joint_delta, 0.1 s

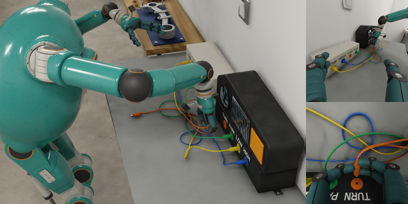R joints 99 69 -88 93 91 -67 -53, 561 -264 34, 13 1 -99, -16 99 -1, 5, tips 0 -12 129, 12 9 130, -12 10 131. L joints 6 45 18 141 -97 48 -113, 411 195 177, 64 -74 -22, -76 -65 -2, 126, tips 0 75 145, 12 -74 147, -12 -74 147. Torso joints 436. Base. Camera 249 -1658 1097, 7 83 -55, 99 -11 -4

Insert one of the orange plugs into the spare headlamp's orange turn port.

R500495501489504497488495t500523482i500480487m500478486 B500500500
